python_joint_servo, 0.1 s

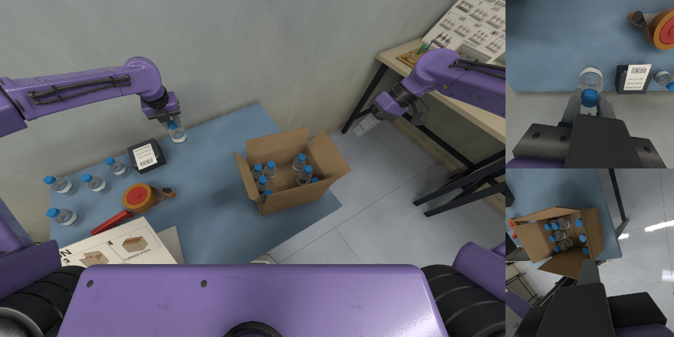R joints 130 54 32 82 -7 -90 14, 520 -335 293, -13 46 -88, 24 -85 -48, 0. L joints 120 46 49 95 -59 -77 -101, 578 276 265, 19 5 -98, -27 96 0, 30. Torso joints 839. Base. Head 0 60. Camera 117 0 757, 50 0 -87, 0 -100 0
right.servo_j([2.264, 0.939, 0.557, 1.430, -0.127, -1.567, 0.241])
right.gripper.move(0.000)
left.servo_j([2.099, 0.806, 0.859, 1.656, -1.029, -1.336, -1.761])
left.gripper.move(0.030)
torso.move(0.839)
base.move(0.000, 0.000, 0.000)
head.move(0.000, 1.050)

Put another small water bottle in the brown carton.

right.servo_j([2.265, 0.940, 0.556, 1.431, -0.128, -1.567, 0.241])
left.servo_j([2.235, 0.720, 0.905, 1.721, -0.868, -1.472, -1.612])
left.gripper.move(0.018)
